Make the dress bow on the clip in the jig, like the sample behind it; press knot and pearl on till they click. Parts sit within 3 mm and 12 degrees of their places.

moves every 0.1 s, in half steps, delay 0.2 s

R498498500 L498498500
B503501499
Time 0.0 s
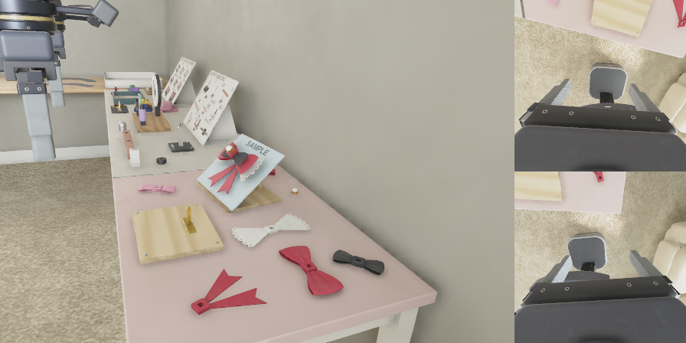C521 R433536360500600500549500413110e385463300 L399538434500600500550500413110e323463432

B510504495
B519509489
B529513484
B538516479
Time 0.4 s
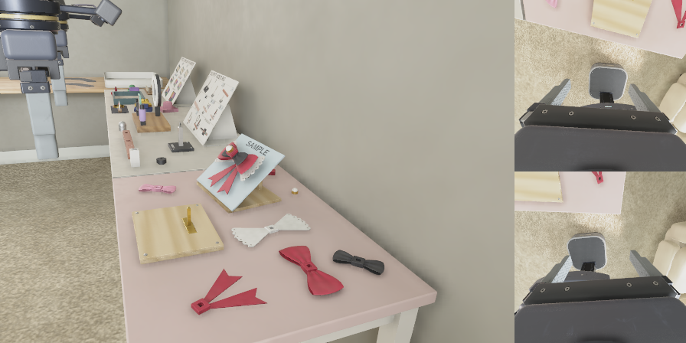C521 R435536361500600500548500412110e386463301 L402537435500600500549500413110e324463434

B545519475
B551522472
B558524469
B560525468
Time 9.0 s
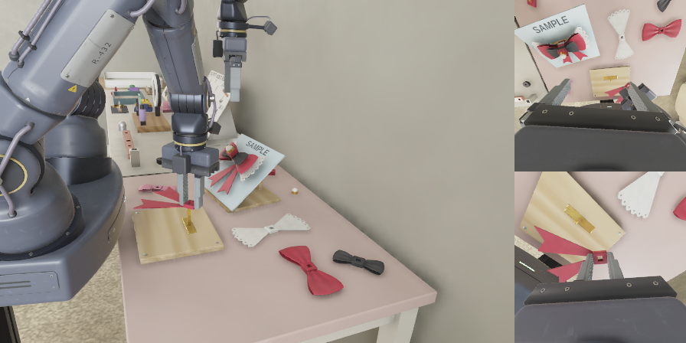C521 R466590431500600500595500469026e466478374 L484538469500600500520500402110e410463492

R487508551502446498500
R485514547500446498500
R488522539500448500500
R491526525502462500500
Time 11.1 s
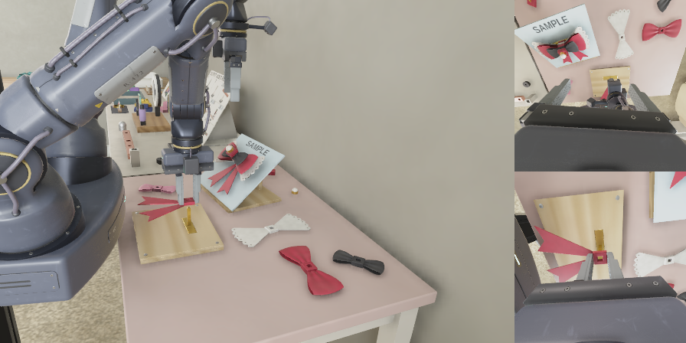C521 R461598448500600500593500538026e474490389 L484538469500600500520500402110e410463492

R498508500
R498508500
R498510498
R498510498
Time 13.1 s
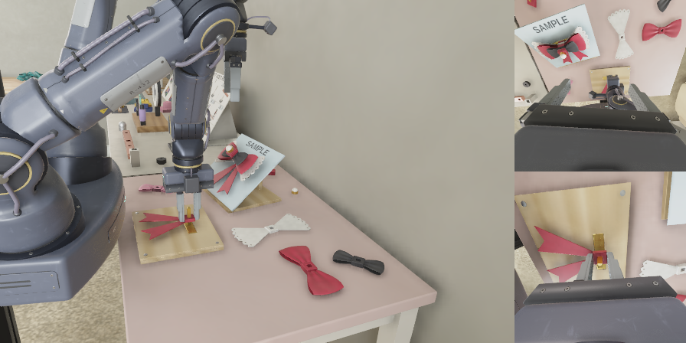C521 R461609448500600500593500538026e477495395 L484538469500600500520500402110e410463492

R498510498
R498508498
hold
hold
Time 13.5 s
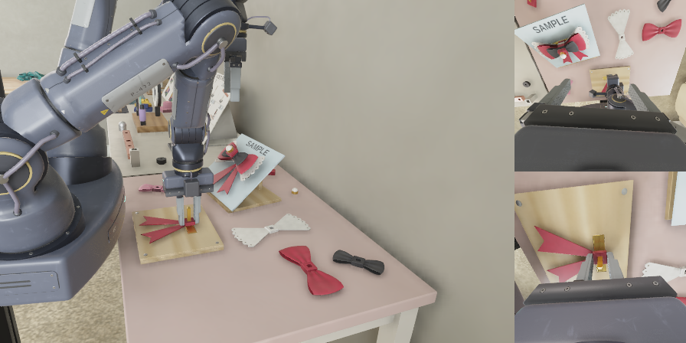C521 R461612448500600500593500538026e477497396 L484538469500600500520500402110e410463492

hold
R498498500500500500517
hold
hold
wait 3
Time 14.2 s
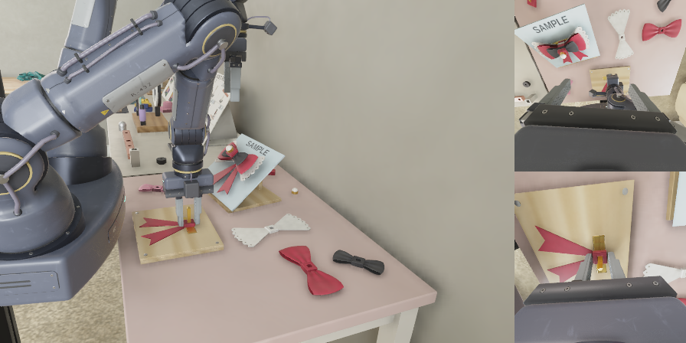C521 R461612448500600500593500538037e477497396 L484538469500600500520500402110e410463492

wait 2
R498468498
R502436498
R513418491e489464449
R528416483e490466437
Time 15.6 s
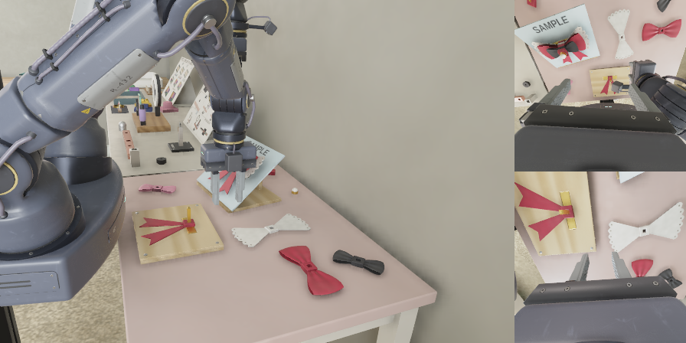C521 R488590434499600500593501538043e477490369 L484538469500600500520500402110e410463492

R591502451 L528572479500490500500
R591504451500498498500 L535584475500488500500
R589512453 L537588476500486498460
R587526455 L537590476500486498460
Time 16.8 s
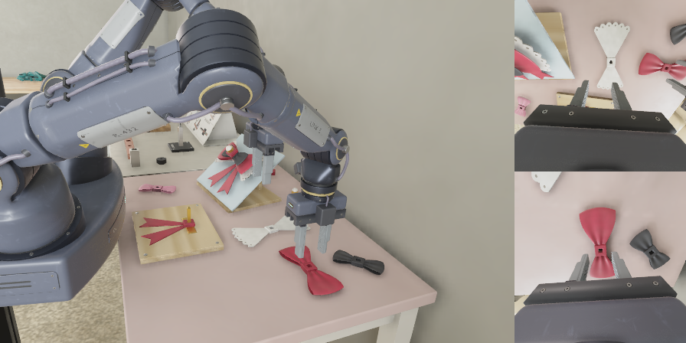C521 R530606412500600500592500539043e488509359 L505587456499600500545500411042e447480478

L522560486500490498500
L513540493498494498500
L504520496
hold
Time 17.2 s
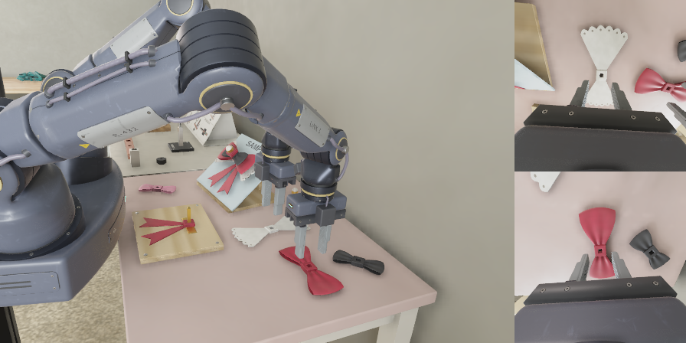C521 R530606412500600500592500539043e487509359 L511603452499600500552501415042e458491472

hold
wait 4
L498496502
hold
hold
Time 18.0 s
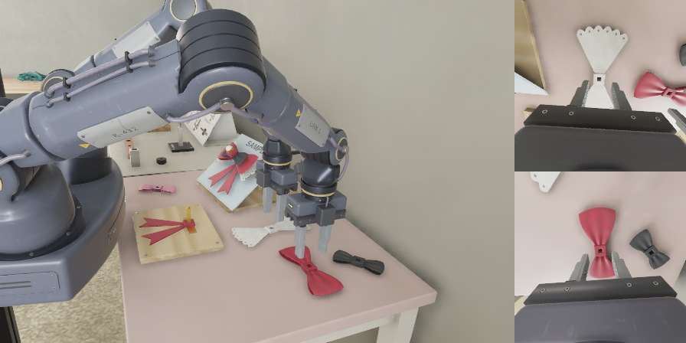C521 R530606412500600500592500539043e487509359 L512606452500600500553500415042e459493472

hold
L496518500
L496538500
L496542502
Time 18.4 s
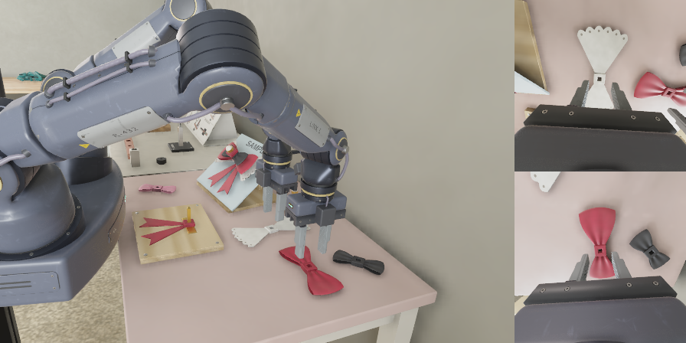C521 R530606412500600500592500539043e487509359 L512606452500600499553499415042e459493472

L498532502
L498522502
L498514500
L498506500
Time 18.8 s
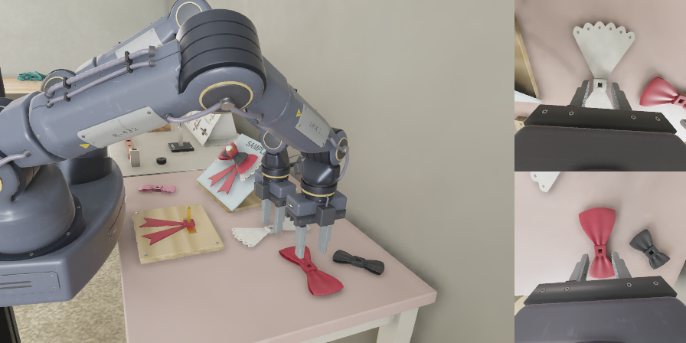C521 R530606412500600500592500539043e487509359 L512615452500600500553500415042e462497471

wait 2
L498498500500500500460
L498498500500500500460
L498498500500500500460
hold
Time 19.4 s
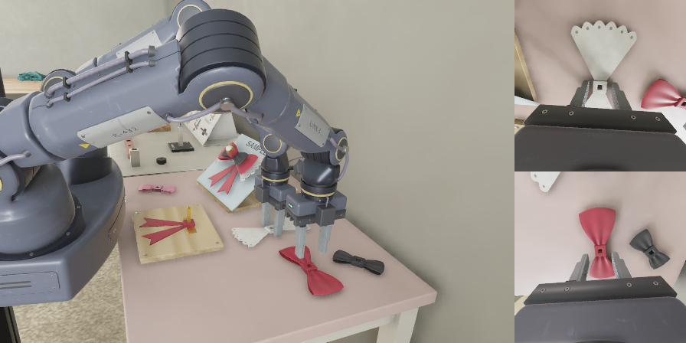C521 R530606412500600500592500539043e487509359 L512616452500600500553500415042e463499471

L498498502500500500469
hold
L498484500
L498458500500504500500
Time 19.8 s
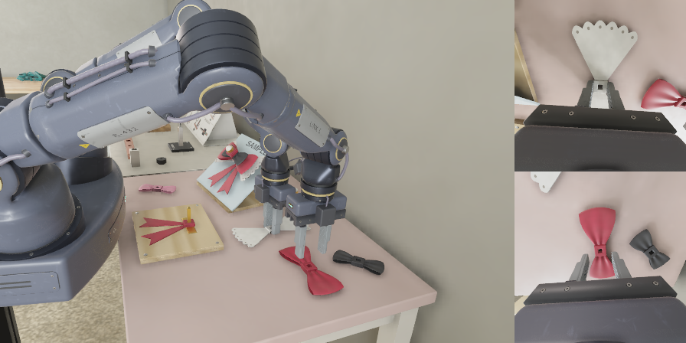C521 R530606412500600500592500539043e487509359 L512616452500600500553500415025e463499471

L494438499500514500500
L486432501500528500500
L486446499500526500500
L492474499500514500500
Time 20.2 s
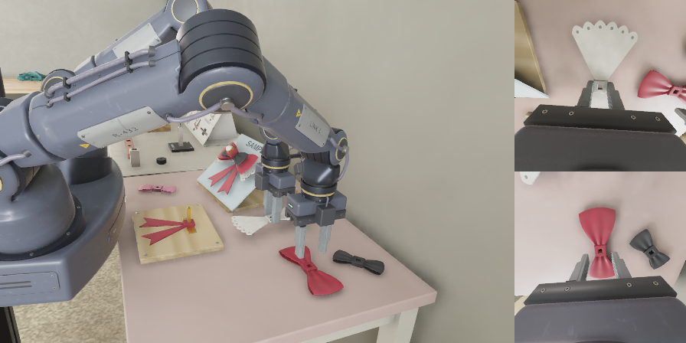C521 R530606412500600500592500539043e487509359 L511606452500600500547500412025e460494472

hold
hold
hold
hold
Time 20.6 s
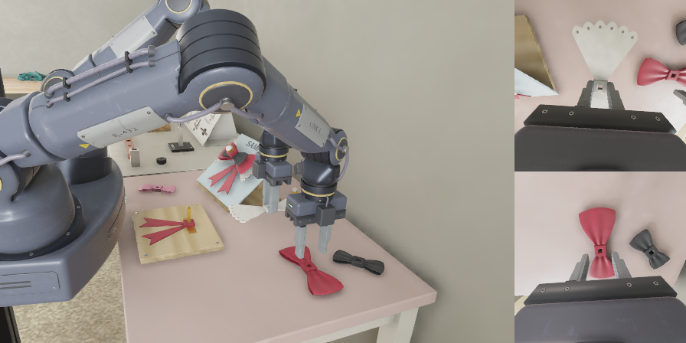C521 R530606412500600500592500539043e487509359 L510601452500600500538500407025e456489474

hold
L476494500500518500500
L454488497500538500500
L442484498500550500500
L442486496500552500500
L442486496500552500500
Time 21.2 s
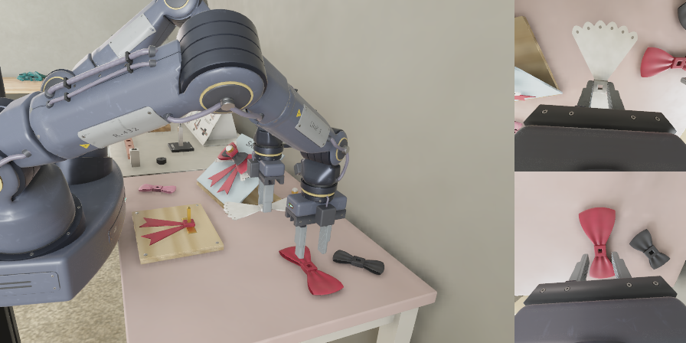C521 R530606412500600500592500539043e487509359 L505600451500600500525500403025e454487475

L438484496500554500500
L438484496502554500500
L440486496500554500500e475484524
L440486496500552500500e477486528
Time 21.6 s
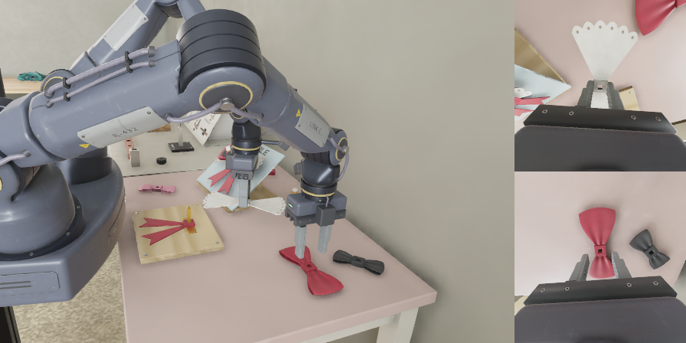C521 R530606412500600500592500539043e487509359 L493597450500600500484500401025e448481480

L440486498500552500500e476484522
L440486496500554500500e476484518
L440488496500554500500e476488516
L438492496500554502500
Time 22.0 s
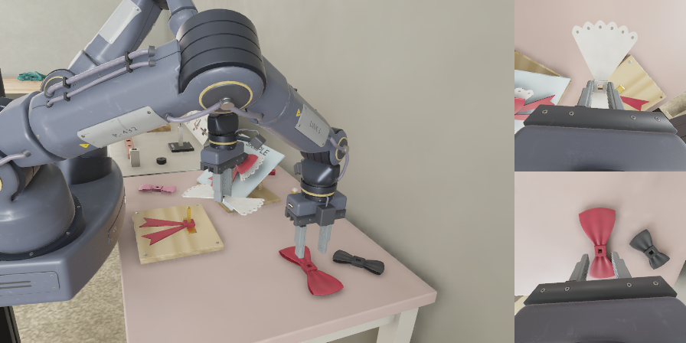C521 R530606412500600500592500539043e488509359 L480594449500600500447500415025e442477484

L438498496500552502500
L448508497500550500500
L460518496500544500500
L476522498500526500500
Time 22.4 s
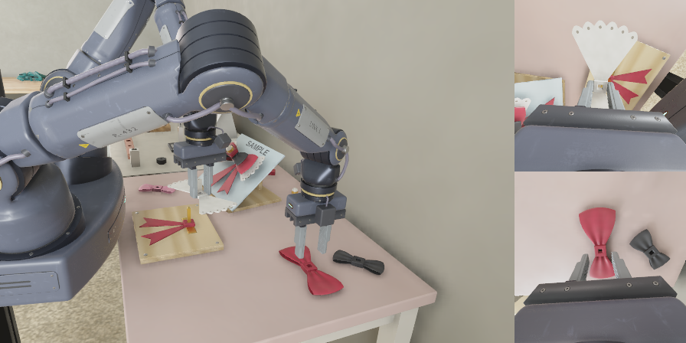C521 R530606412500600500592500539043e488509359 L467593449500600500417500444025e436474488

L490520499
L496512500
L498504500
hold
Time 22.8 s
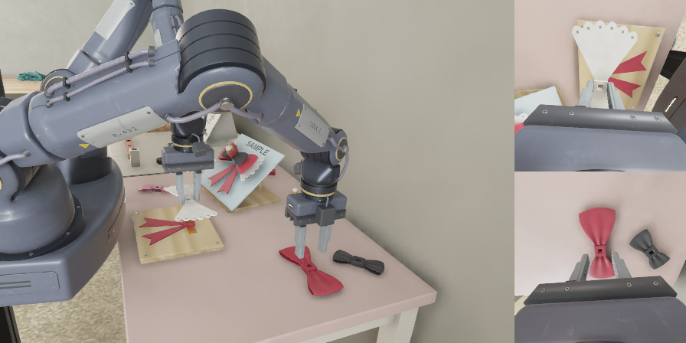C521 R530606412500600500592500539043e488509359 L461597448500600500407500463025e438475487

hold
L498500502
L496502502
L496504502
L496508502
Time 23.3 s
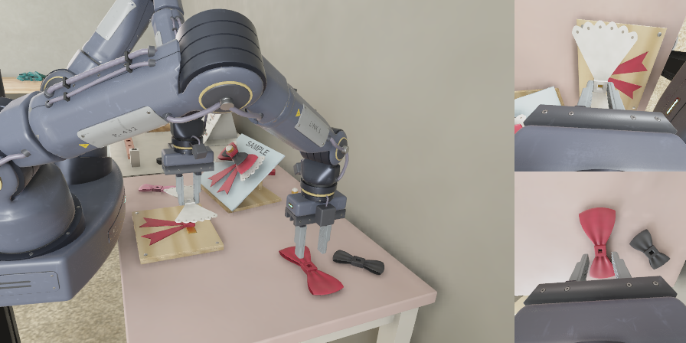C521 R530606412500600500592500539043e488509359 L461598448500600500407500463025e439475487

L498510500
L498510500
L498508500
L498510500
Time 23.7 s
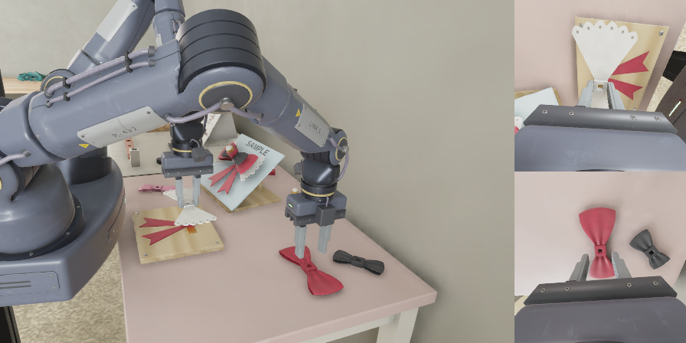C521 R530606412500600500592500539043e488509359 L461600448500600500407500462025e440476486

L498510500
L498510500
L498508502
L498510502
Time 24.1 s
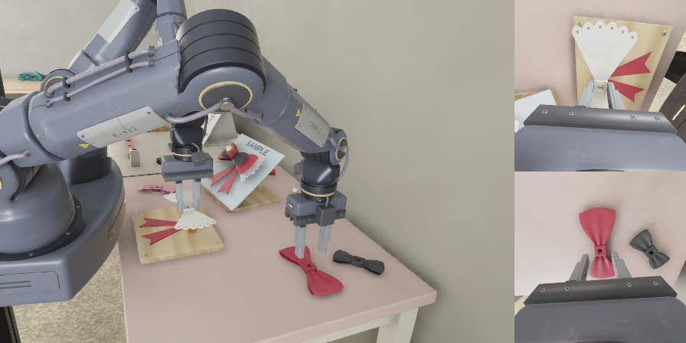C521 R530606412500600500592500539043e488509359 L461602448500600500407500462025e442477485

L498510500
L498508500
L498508500
L498510500
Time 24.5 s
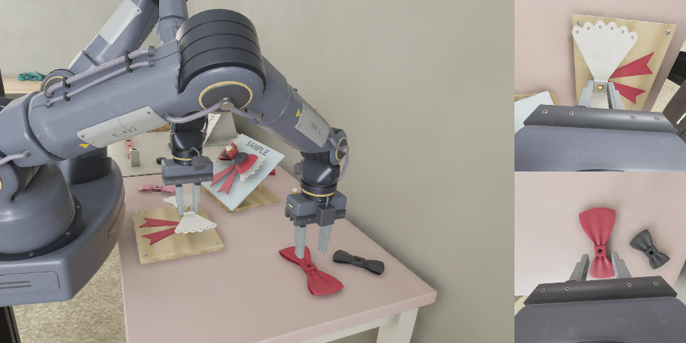C521 R530606412500600500592500539043e488509359 L461605448500600500407500462025e443478483

L498510500
L498510500
L500510500
L500510500
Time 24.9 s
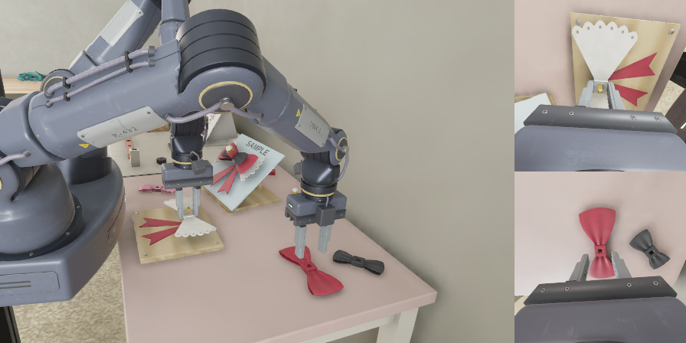C521 R530606412500600500592500539043e488509359 L461607448500600500407500462025e445479482

L498510500
L498508500
L498506500
hold
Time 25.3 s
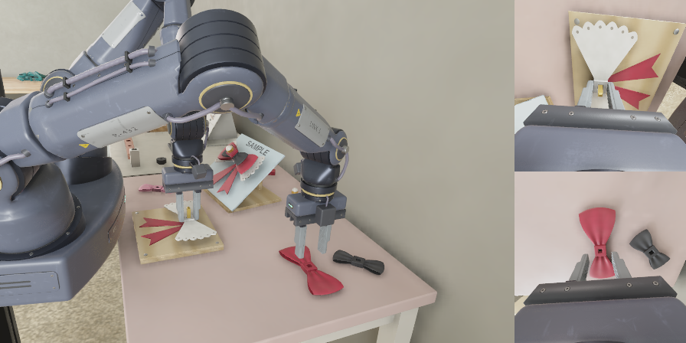C521 R530606412500600500592500539043e488509359 L461609448500600500407500462025e447480480

hold
hold
L498500502500500500517
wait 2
L498498500
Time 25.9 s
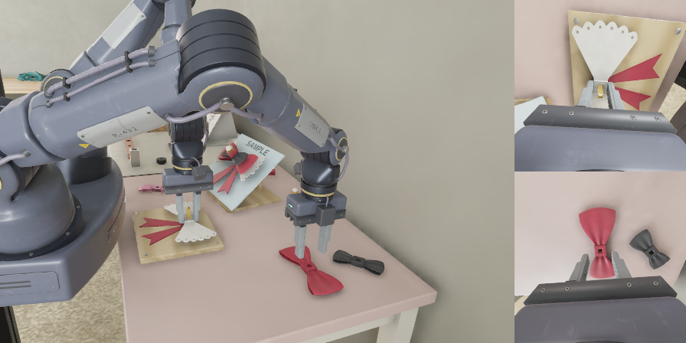C521 R530606412500600500592500539043e488509359 L461610448500600500407500463025e447481479

hold
hold
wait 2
R498518500 L498468500
R498536500 L498434500
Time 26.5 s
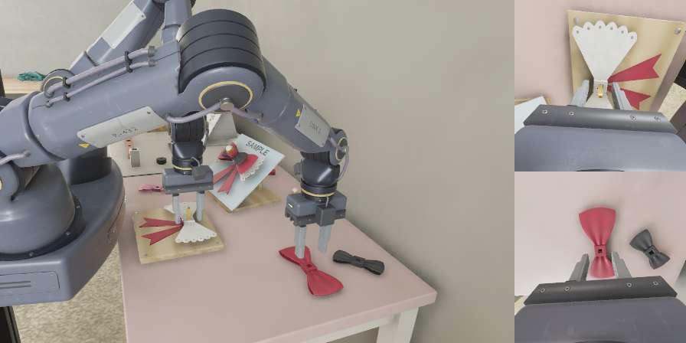C521 R530606412500600500592500539043e488509359 L461610448500600500407500462042e447481480

R498538500 L500412504502504500500
R498532500 L501402508504508500500
R498524500 L506400517502508500500
R500512500500500500460 L513404527502508502500
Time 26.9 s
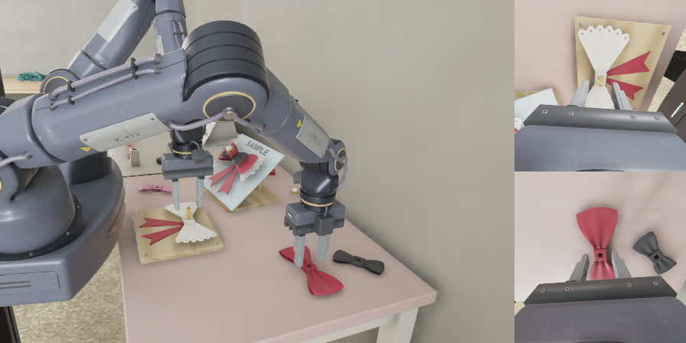C521 R530612412500600500592500539043e489512360 L461598449500600500407500464042e438475486

R498506500500500500460 L524410545502508502500
R498502500500500500460 L530426559504508502500
L539450574504508500500
R498498500500500500466 L546470585502508500500
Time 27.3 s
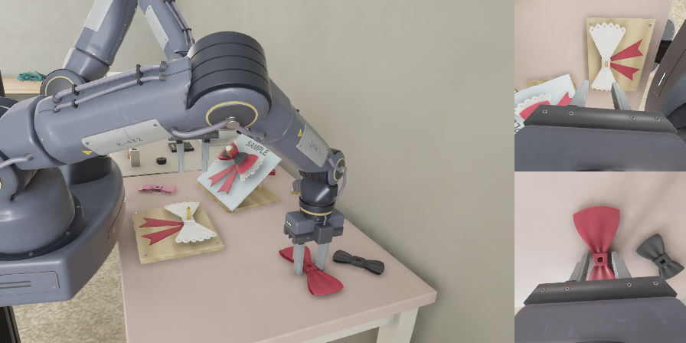C521 R530616412500600500592500539043e490515360 L464577455500600502405500469042e422468496

L549486593502508500500
L547496593504508500500
L547500591504508500500
R500492500 L547500589504508500500
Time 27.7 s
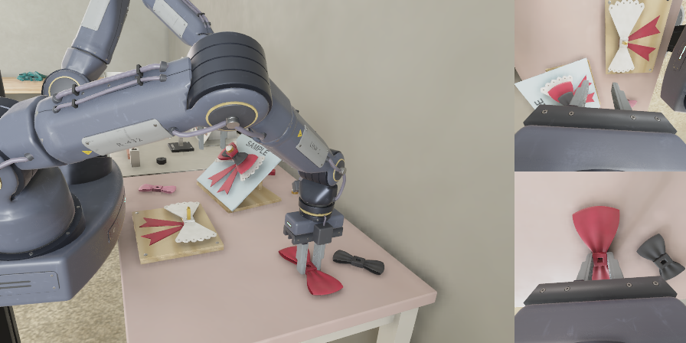C521 R530616412500600500592500539026e490515360 L474570472499600503403500475042e416468501

R498468500 L549498591504508500500
R496440502 L547498589504508500500
R481418508 L547498591504508498500
R468416515e477450492 L547500593504508498500
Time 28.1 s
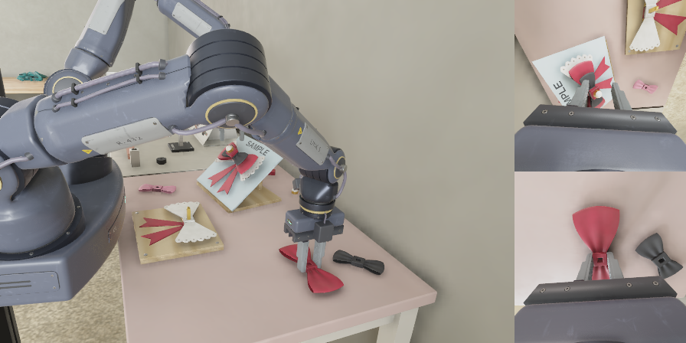C521 R530613412500600500592500539026e489513360 L485570492498600506402499481042e420472506

R477448510e486474495 L545500589502508500500
R490482503 L549498589502508500500
L549498589504508498500
L547500589504508498500
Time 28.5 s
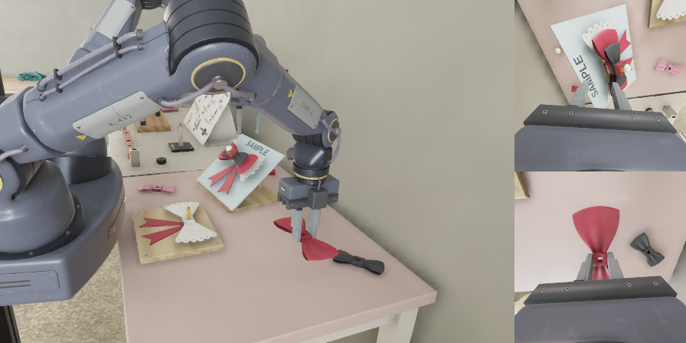C521 R526598414500600500592500539026e485503358 L495570513498600508401499488042e425478511

L547510589504508498500
L546524585504508498500
R500498498 L539548574504508498500
L530568559504508498500
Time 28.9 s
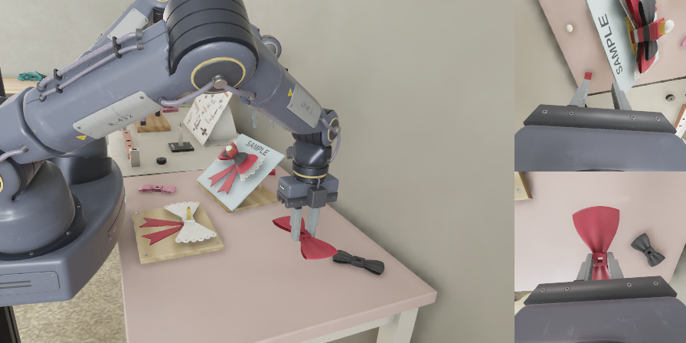C521 R526598415500600500592500539026e485503358 L506571532499600510400500494042e433487516

L522586542504508498500
L515592528504508498500
L509590515504508498500
L505582507502508498500e518552516
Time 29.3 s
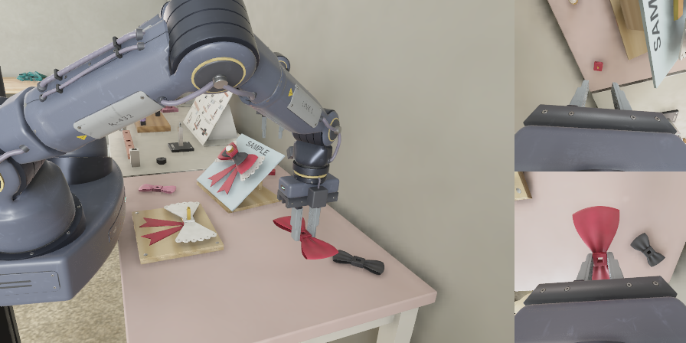C521 R526598415500600500592500539026e485503358 L513585546500599512400500500042e442500521

L502564502
L498540502502502500500
L498518498
hold
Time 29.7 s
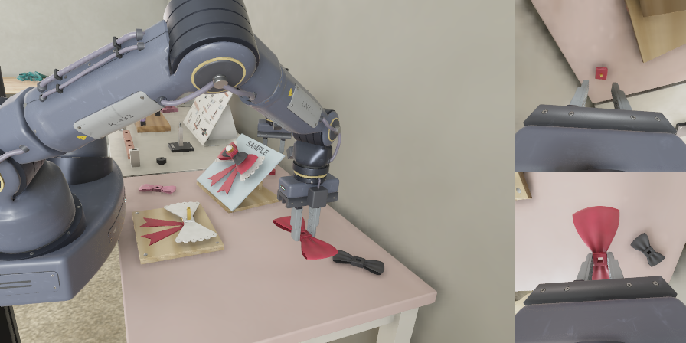C521 R526598415500600500592500539026e485503358 L515603549501599513400500505042e446510524

hold
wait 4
L498498498
hold
hold
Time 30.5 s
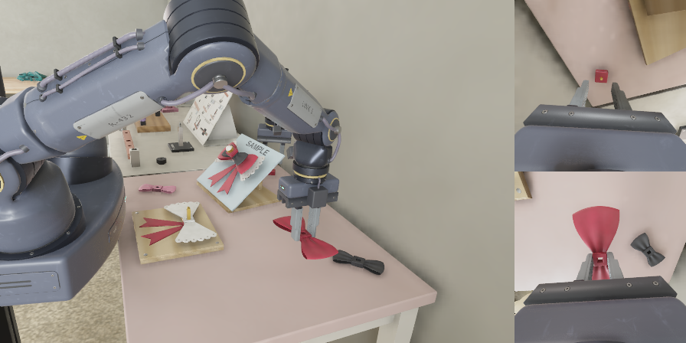C521 R526598415500600500592500539026e485503358 L515606549500599514400500506042e447511524

R471496513
R441494528
R420492540
R409492547
R405492549
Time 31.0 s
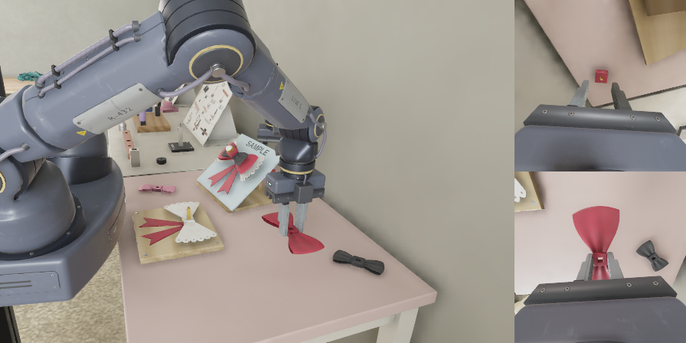C521 R518597419500600500592500539026e483501359 L515606549500599514400500506042e447511524

R403492548
R401492548e490482535
R403494548
R402494550502502500500
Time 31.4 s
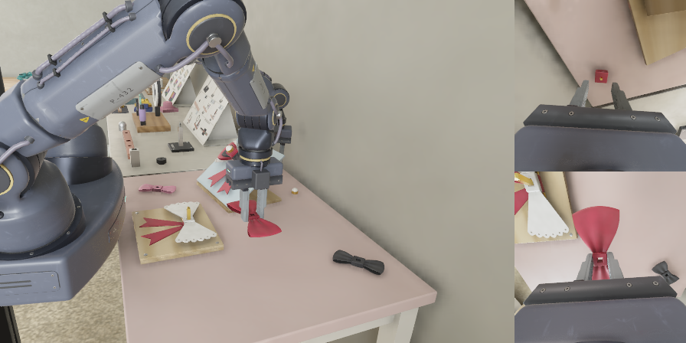C521 R497596430500600500592500539026e480494366 L515606549500599514400500506042e447511524

R401492548
R405492547
R409496545
R422502538
